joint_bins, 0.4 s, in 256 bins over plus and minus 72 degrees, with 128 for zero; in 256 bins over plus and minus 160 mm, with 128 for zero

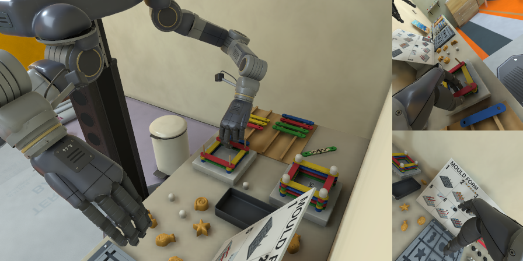R joints 99 74 -53 103 82 -91 -3, 371 -473 1053, 0 0 -100, 100 0 0, 96, tips 15 -12 123, 21 106 124, 4 106 125, -13 107 122, -28 104 102. L joints 39 60 -90 97 86 -65 -45, 388 14 836, 0 0 -100, 14 99 0, 14, tips 15 -32 125, 24 -61 126, 7 -62 125, -9 -41 65, -22 -39 58. Torso joints 546. Base. Camera 629 -660 1397, -38 72 -58, 90 43 -7

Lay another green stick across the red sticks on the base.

128 128 128 128 128 128 128 255 128 128 128 128 128 128 128 128 128 128 128 128 128 128 128 128 129 129 128 128 127 129 53 128 129 128 128 126 128 128 126 128 128 128 128 128 128 128 128 128 128 128
